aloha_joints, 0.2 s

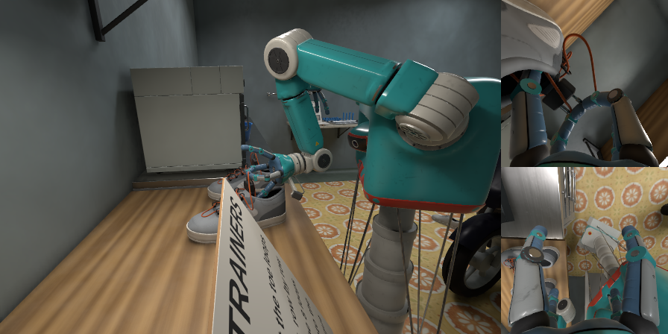R joints 95 68 -53 127 -59 101 106, 305 -201 275, 0 2 -100, -94 34 0, 126, tips 0 -73 123, 73 0 123, 0 73 123, -73 0 123. L joints 121 12 -135 129 -110 108 -87, 409 245 149, 75 66 -9, -66 75 0, 0, tips 0 5 111, 76 0 122, 0 -7 111, -76 0 122. Torso joints 457. Base. Camera 207 803 364, 31 -90 -30, -95 -32 -3
[2.116, 0.203, -2.350, 2.260, -1.913, 1.881, -1.516, 0.00, 0.000, 0.005, 0.111, 0.076, 0.000, 0.122, 0.000, -0.007, 0.111, -0.076, 0.000, 0.122, 1.664, 1.182, -0.923, 2.218, -1.037, 1.760, 1.851, 1.00, 0.000, -0.073, 0.123, 0.073, 0.000, 0.123, 0.000, 0.073, 0.123, -0.073, 0.000, 0.123, 0.457, 0.000, 0.000, 0.000]

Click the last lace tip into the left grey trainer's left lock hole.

[2.085, 0.182, -2.362, 2.234, -1.919, 1.870, -1.515, 0.00, 0.000, -0.011, 0.095, 0.076, 0.000, 0.122, 0.000, 0.018, 0.085, -0.077, 0.000, 0.121, 1.665, 1.178, -0.925, 2.209, -1.039, 1.763, 1.848, 1.00, 0.000, -0.072, 0.123, 0.073, 0.000, 0.123, 0.000, 0.073, 0.123, -0.073, 0.000, 0.123, 0.456, 0.000, 0.000, 0.000]
